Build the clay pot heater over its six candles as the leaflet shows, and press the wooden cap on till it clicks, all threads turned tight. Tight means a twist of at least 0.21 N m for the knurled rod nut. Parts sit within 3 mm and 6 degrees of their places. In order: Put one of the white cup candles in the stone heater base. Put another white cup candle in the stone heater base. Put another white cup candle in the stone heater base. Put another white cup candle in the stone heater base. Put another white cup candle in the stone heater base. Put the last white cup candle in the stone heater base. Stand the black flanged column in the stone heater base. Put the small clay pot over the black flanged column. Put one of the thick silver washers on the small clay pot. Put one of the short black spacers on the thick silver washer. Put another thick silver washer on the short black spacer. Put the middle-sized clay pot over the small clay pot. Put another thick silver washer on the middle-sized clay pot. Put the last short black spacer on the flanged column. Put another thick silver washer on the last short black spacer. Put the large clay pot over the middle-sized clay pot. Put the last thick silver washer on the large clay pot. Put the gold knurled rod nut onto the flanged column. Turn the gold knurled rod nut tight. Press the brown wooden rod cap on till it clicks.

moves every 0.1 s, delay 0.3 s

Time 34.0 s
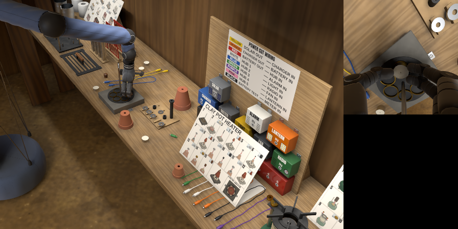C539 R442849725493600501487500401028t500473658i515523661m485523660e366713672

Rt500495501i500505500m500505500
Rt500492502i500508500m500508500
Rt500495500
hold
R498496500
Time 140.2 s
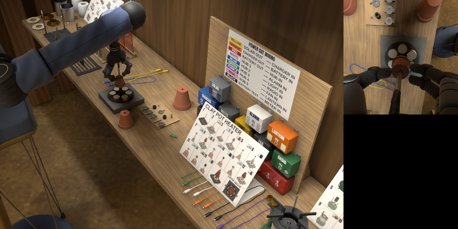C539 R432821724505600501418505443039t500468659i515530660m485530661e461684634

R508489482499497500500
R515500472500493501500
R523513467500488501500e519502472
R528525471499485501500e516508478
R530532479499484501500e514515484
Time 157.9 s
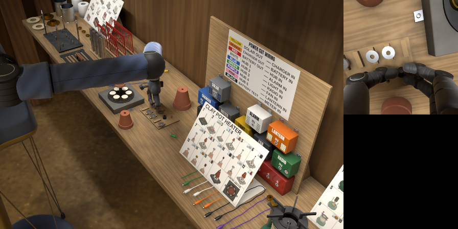C539 R482853703500600500470500595009t500483658i515514660m485515660e481723604

R482465505500484500500
R481464506500482500500t500504498i500497498m500495497e499474504
R481466506500481501500e497474506
R482468506500481501500
R483470507500481501500
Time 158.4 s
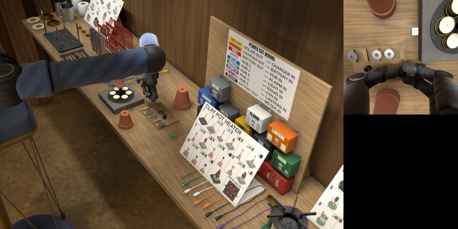C539 R475838705500600501449499586009t500483658i515514660m485514661e482712604

R483470507500481501500
R483472506500481501500
R483474506500481500500e491468510
R483475506500481500500e488462513
R484474507500481501500e490471510
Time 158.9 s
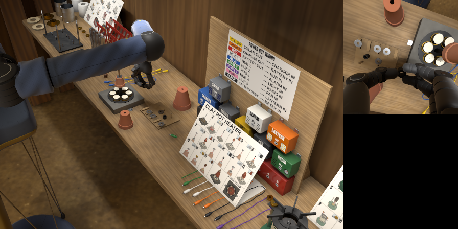C539 R466822708498600502422498562009t500483658i515513660m485514660e480700606

R483476507500481501500e492481509
R485479506499481501500e492484509
R485479506499481501500
R483480507500481501500
R482481508500481500500
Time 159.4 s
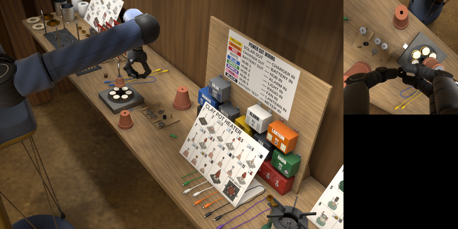C539 R457809712497600501405497531009t500483658i515513660m485514660e475683611

R482482508500481501500
R482484508500481501500
R482484508500481501500
R482485509499481500500e487485513
R481487510499481500500e485486516
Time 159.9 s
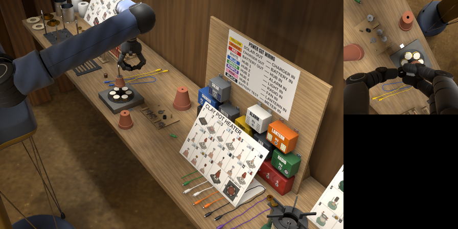C539 R449800715496600500400496495009t500483658i515513660m485514660e470675615

R479489511499482501500t500504499i500497499m500494497e486489516
R478492511500482501500
R480495511500484500500
R483498510500487500500
R486500508500491501500
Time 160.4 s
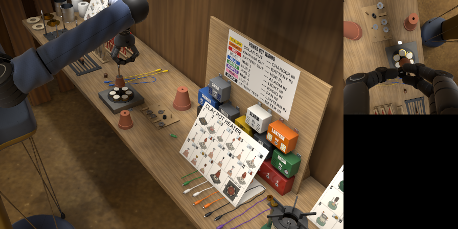C539 R439794720495600498408495461009t500483658i515513660m485514660e463668623

R490500505500494501500
R494500503500497500500
hold
hold
R498499500500500500500
